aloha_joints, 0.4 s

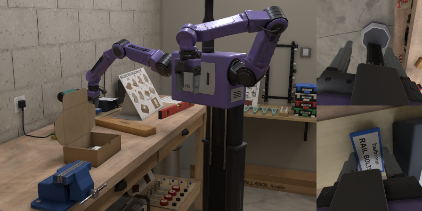R joints 147 65 -72 61 29 -50 -9, 101 -837 926, -7 -16 -98, -93 -34 12, 55. L joints 161 34 39 113 -13 -92 73, 418 169 1206, 0 1 -100, 0 -100 -1, 70. Torso joints 825. Base. Camera 1639 1136 1487, -72 -66 -22, -68 74 0
[2.803, 0.600, 0.686, 1.968, -0.220, -1.604, 1.282, 0.74, 2.562, 1.139, -1.248, 1.062, 0.502, -0.874, -0.151, 0.58, 0.825, 0.000, 0.000, 0.000]

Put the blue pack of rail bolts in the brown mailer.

[2.803, 0.602, 0.685, 1.969, -0.221, -1.603, 1.281, 0.74, 2.611, 0.754, -1.300, 1.387, 0.436, -1.048, -0.246, 0.48, 0.825, 0.000, 0.000, 0.000]
